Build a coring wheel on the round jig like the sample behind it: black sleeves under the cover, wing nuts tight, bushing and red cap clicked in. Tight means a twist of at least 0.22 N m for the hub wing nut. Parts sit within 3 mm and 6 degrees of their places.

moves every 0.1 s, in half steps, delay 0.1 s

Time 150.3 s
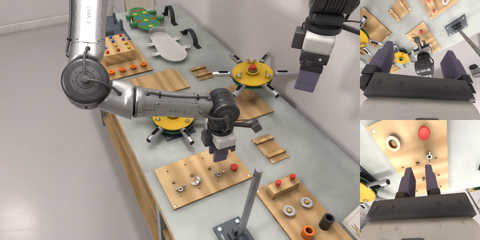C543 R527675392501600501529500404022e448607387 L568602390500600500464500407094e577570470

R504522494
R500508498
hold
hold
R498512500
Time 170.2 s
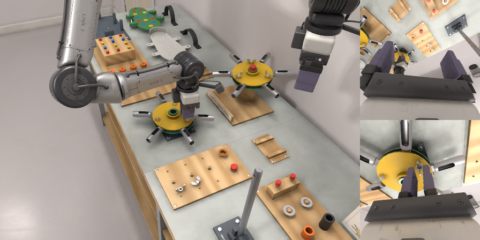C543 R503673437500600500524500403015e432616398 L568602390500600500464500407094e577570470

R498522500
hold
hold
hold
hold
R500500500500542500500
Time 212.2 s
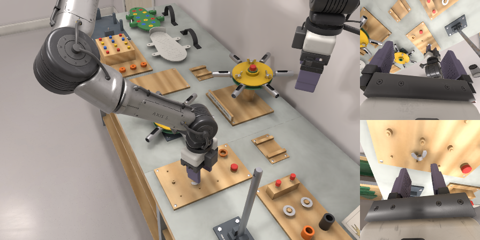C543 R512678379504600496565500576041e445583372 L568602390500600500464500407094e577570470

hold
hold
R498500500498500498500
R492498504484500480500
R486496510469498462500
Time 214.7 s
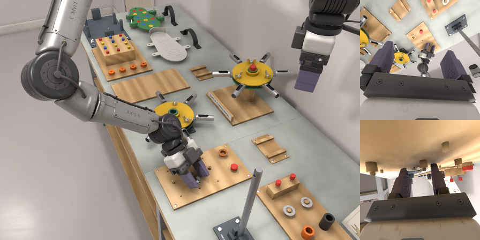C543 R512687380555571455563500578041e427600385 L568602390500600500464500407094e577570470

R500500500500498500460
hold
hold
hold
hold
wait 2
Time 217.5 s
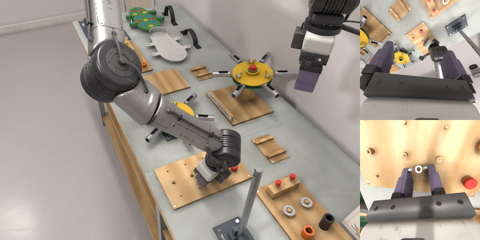C543 R517688384480595523575500566032e463593379 L568602390500600500464500407094e577570470

hold
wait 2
R500502500
R500504500
R500506500
hold
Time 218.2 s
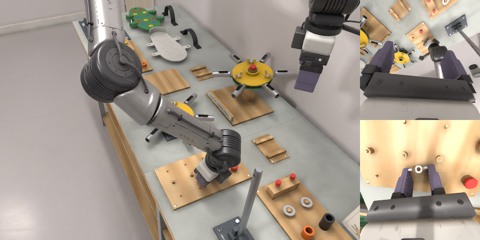C543 R517688384481595523575500566032e463593379 L568602390500600500464500407094e577570470

hold
hold
R500502500500500500510
R500502500500500500506
hold
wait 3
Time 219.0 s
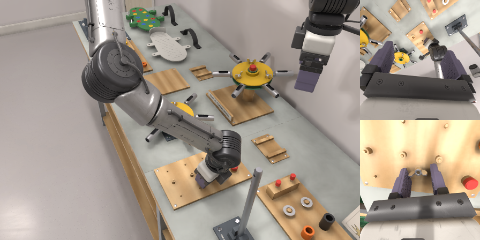C543 R517689384481595523575499566042e463593379 L568602390500600500464500407094e577570470

R498500500
hold
hold
hold
R500476500
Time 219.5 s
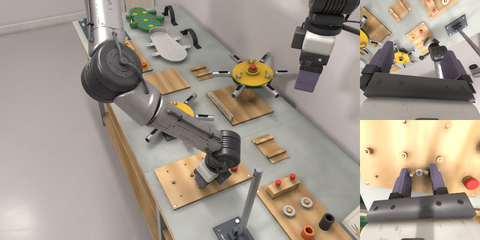C543 R517689384481595523575500566038e463593379 L568602390500600500464500407094e577570470

R500456500500504500483
R502458498494524500500
R500478502490546502500
R500490504488558500500e478490492
R498496504488562500500e478492492
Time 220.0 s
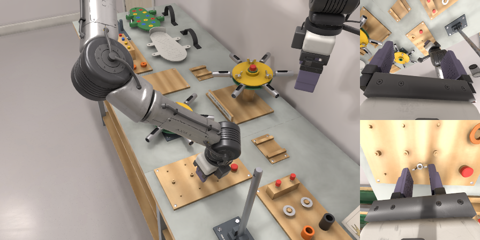C543 R517682384483596522582501557033e458589376 L568602390500600500464500407094e577570470

R500496500486562500500
R500496502486562502500
R500494502486564500500
R498496502486564500500
R498496500486564500500
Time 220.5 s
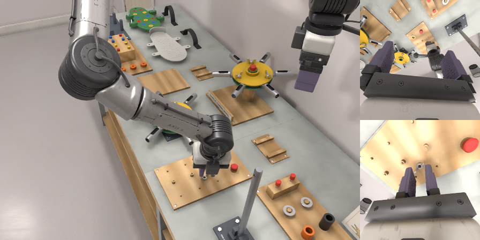C543 R517680385494598516600506498021e452588375 L568602390500600500464500407094e577570470

R500496500488564502500
R500494500488564502500
R498494500486564500500e488500500
R496496500486562500500
R498496500488558500500
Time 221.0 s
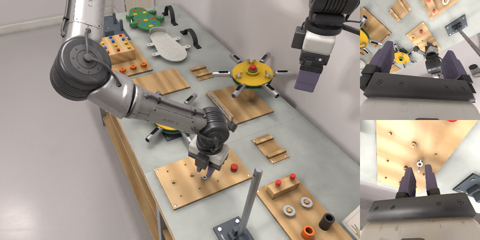C543 R516679385500600506582504444021e448589375 L568602390500600500464500407094e577570470

R498498500492536500500
R500498500496514500500
R500500500
hold
R500504502
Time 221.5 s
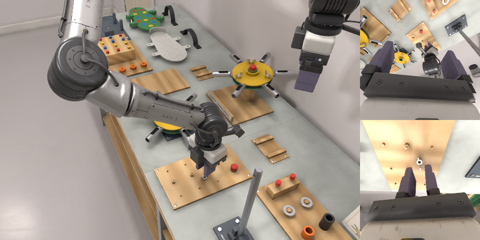C543 R516678384500600500564499423021e447590376 L568602390500600500464500407094e577570470

R498514500
R498524500
R500536500502502502500
R500542502
R500540502500504500500
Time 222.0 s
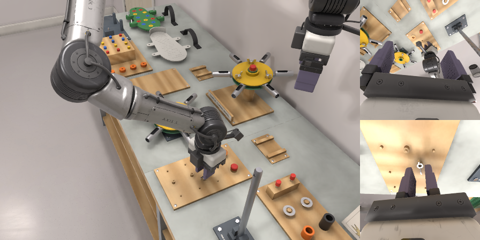C543 R516682385500600500564500423021e448592377 L568602390500600500464500407094e577570470

R500532502
R500518498
hold
hold
R500500500500500500478
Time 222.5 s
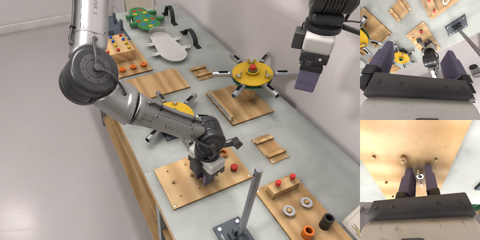C543 R516690385500600500562500422021e450596379 L568602390500600500464500407094e577570470

hold
hold
hold
hold
hold
hold
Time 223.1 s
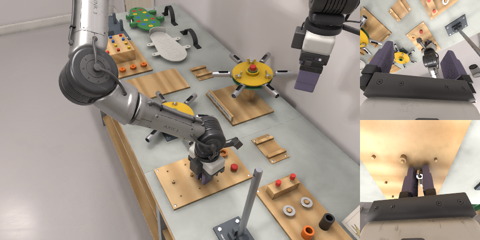C543 R516690385500600500562500422013e450596379 L568602390500600500464500407094e577570470

hold
R496470512500494500500
R490440528500486500500
R483422550500474500500e474458478
R477426572500464500500
R474446594500460500500
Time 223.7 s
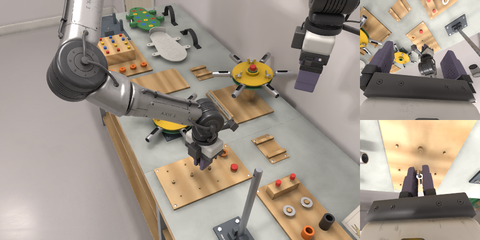C543 R514678392500600500572500431013e446591376 L568602390500600500464500407094e577570470

R468470607500458502500
R464490617502458502500
R464498619502458500500
R464502619500458500500
R464500619500460500500e526534518
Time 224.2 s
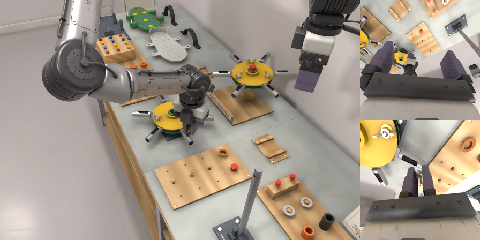C543 R505672421500600500593500462013e444591377 L568602390500600500464500407094e577570470

R466500619500460500500
R464502619500458500500
R464506619500458500500
R466512613502462500500
R475518580502472500500
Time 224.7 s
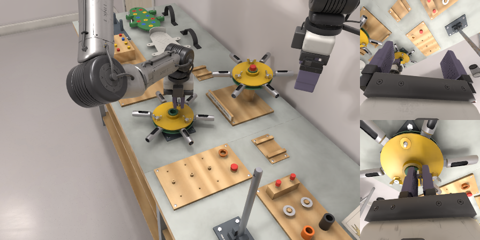C543 R495673451500600499600500499013e453603384 L568602390500600500464500407094e577570470

R487522544500484502500
R494516514
hold
hold
hold
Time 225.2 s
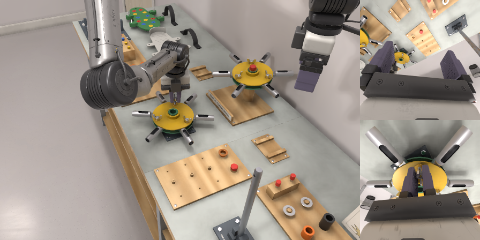C543 R493676460499600500600501509013e457610390 L568602390500600500464500407094e577570470

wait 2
R500502500
R500506500500500498500
R500510500
R500512498
R500510498
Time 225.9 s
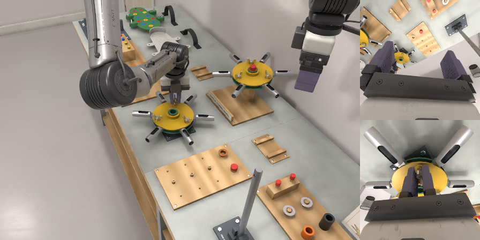C543 R493677460500600500600500509013e457610390 L568602390500600500464500407094e577570470

R500508500
R500508500
hold
hold
hold
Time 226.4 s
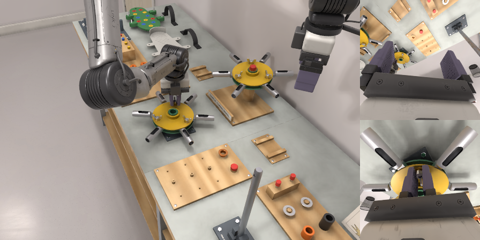C543 R493679460500600500600500509013e457610390 L568602390500600500464500407094e577570470

hold
R500500500500548498500
R500500500500596498500e446526523
R500500500500620498500
R500500500500622500500
R500502498500622500500
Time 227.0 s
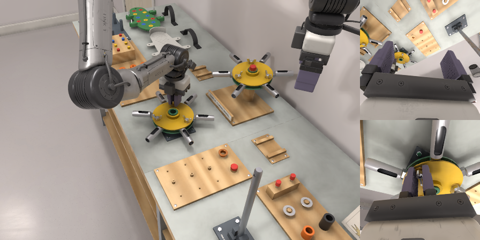C543 R493679460500600499584499447013e448615394 L568602390500600500464500407094e577570470

R500502498500622498500e445528539
R500502498500620498500
R500502498500612498519
R500502498500572500500
R500502498500530500500
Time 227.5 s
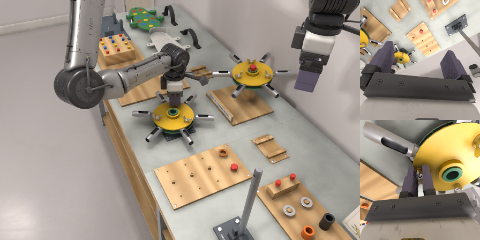C543 R493679460500600499497499400013e433622405 L568602390500600500464500407094e577570470

hold
hold
hold
R500496500
R500488496
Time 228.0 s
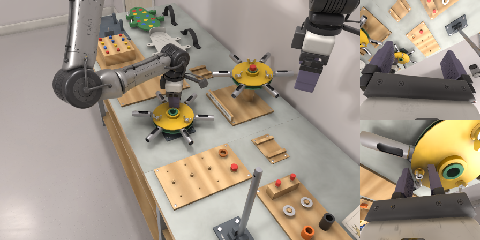C543 R493680460500600499491499400032e431623407 L568602390500600500464500407094e577570470

R502482494502496500500
R522486492502480500500
R544494491500466500500
R550498491500458500500
R536500489500456500500e548488475
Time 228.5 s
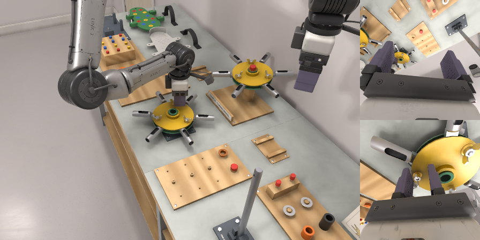C543 R498677458500600500508500400032e436622405 L568602390500600500464500407094e577570470

R514500484500456500500
R500500478500456500500
R484500472498456500500
R471500468498456500500
R462500473500456500500
